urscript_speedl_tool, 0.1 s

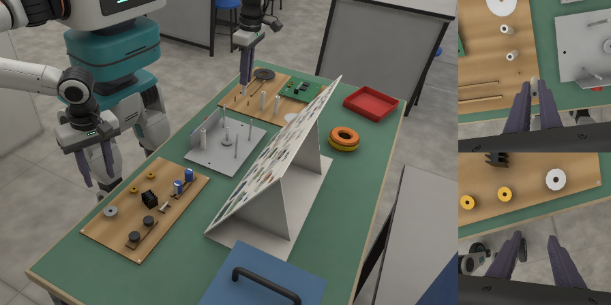R -289 650 647, 0 100 0, -79 0 -61, 45. L 81 566 1017, 0 100 0, -46 0 -89, 13. Base. Camera 686, 3 65 76, 100 -5 0

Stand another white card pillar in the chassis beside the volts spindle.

speedl(in_tool([0.000, 0.000, 0.000, 0.00, 0.00, 0.00]), a=5) # right
rq_move(165) # right
speedl(in_tool([-0.016, 0.221, -0.103, 0.00, 0.00, 0.00]), a=5) # left
rq_move(255) # left
set_base([0.000, 0.000, 0.00])
